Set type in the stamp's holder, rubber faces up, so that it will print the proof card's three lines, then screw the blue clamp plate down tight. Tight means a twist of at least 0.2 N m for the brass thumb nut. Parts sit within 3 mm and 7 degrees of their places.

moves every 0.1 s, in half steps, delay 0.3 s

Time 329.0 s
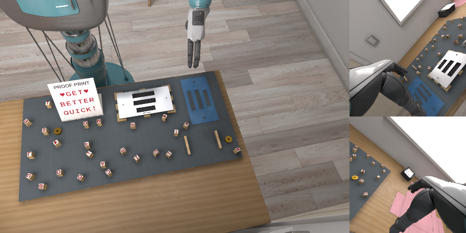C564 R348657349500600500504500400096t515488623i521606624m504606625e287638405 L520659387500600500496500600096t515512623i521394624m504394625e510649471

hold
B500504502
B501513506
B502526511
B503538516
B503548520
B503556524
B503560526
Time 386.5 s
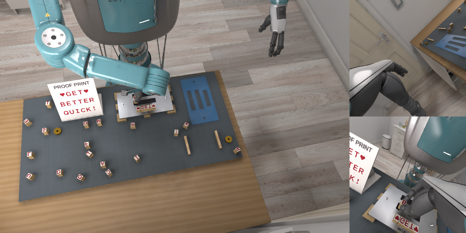C564 R475700365477596482481514597003t515534624i516558625m507544563e428634364 L594676415500600500478500597096t515512623i521394624m504394625e568663496

hold
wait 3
R498502502496502499500
R495504503492506499500
R495506503490506497500
R496506501494504497500
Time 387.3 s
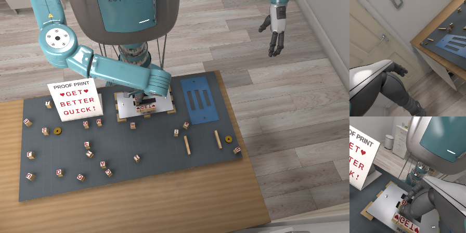C564 R475702366478596481478514597003t515534624i516558625m507544563e429635365 L594676415500600500478500597096t515512623i521394624m504394625e568663496

R498506502500502500500
R497504504504500501500
R500502502508500501500
R501504496514500504500
R501506494516500504500t502512496m500501500
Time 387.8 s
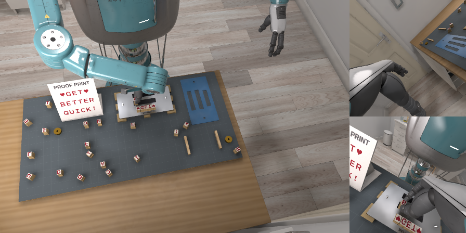C564 R474703366478595477482519597003t515534624i516558625m507544563e426635364 L594675415500600500478500597096t515512623i521394624m504394625e568663496

R499508496514500502500
R497508495510500501500
R498506498506500501500
R500504498
hold
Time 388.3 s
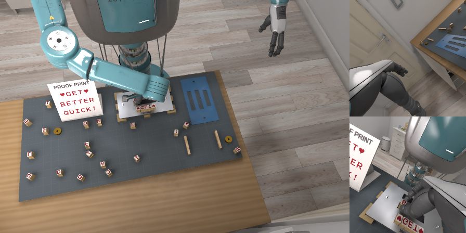C564 R474705366476596487482508598003t515534624i516558625m507545563e429637366 L594676415500600500478500597096t515512623i521394624m504394625e568663496

hold
hold
R500498500t501506498i501494498
Rt500499500i500499500
R500496500i500501500
R500496500t500499500i500502500
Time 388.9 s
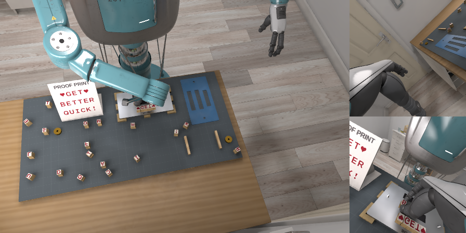C564 R474706365476596490482506598003t515534624i516559625m507545563e430638366 L594675415500600500478500597096t515512623i521394624m504394625e568663496

R500492500t500498500i500502500
R498488500t500497500i499503500
R495478495502502500500
R487472490502504500500t500499500i499503500m500500503
R466476473500510498500i500502500m500499506
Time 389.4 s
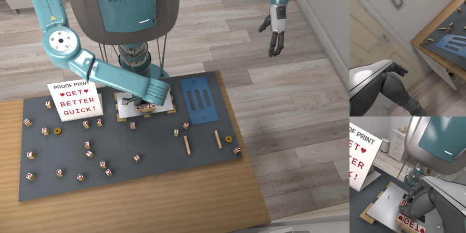C564 R474705365475596490482506598007t515531624i516561626m507545563e430638366 L594676415500600500478500597096t515512623i521394624m504394625e568663496

R440486455501518494500m500499504
R419494442503524492500m500499506e412488477
R406498438503526492500m500501504e406488482
R399500441501528492500e400492490
R398500449501528492500t500499501m500500502e401494498
